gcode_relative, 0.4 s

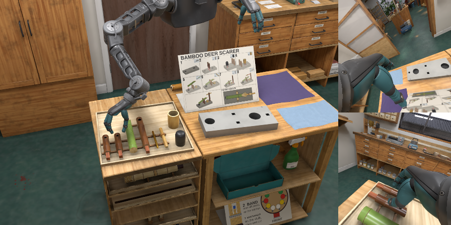R 504 -744 837, 30 -23 -93, -24 -96 16, 38, tips 15 21 124, 21 73 125, 4 73 125, -12 74 122. L 509 -24 1160, 0 0 -100, -100 0 0, 96, tips 15 12 123, 21 -106 124, 4 -106 125, -13 -107 122. Base. Camera 1637 -1176 1786, -69 43 -58, 54 84 -2

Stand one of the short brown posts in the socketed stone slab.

T1 G91 G1 X-12.2 Y-44.3 Z-37.2 A1.6 B0.2 C-4.3 S38.1
